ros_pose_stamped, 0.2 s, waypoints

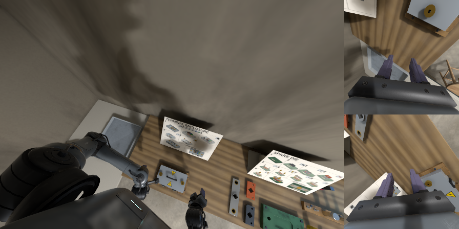R 192 -189 144, 46 -9 -88, -83 31 -46, 44. L 90 186 144, 29 36 -88, -82 -38 -43, 44. Base. Camera 210 35 1017, 35 24 -90, 57 -82 0
right_pose: {position: {x: 0.1917, y: -0.1890, z: 0.1436}, orientation: {x: -0.560, y: 0.793, z: -0.175, w: 0.168}}
right_gripper: {position: 0.0445}
left_pose: {position: {x: 0.0895, y: 0.1858, z: 0.1441}, orientation: {x: -0.831, y: 0.502, z: -0.033, w: 0.238}}
left_gripper: {position: 0.0445}
base: {forward: 0.0000, left: 0.0000, turn_left: 0.000}

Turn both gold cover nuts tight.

right_pose: {position: {x: 0.1918, y: -0.1890, z: 0.1437}, orientation: {x: -0.560, y: 0.793, z: -0.175, w: 0.168}}
left_pose: {position: {x: 0.0892, y: 0.1868, z: 0.1441}, orientation: {x: -0.835, y: 0.493, z: -0.036, w: 0.240}}
base: {forward: 0.0000, left: 0.0001, turn_left: 0.000}
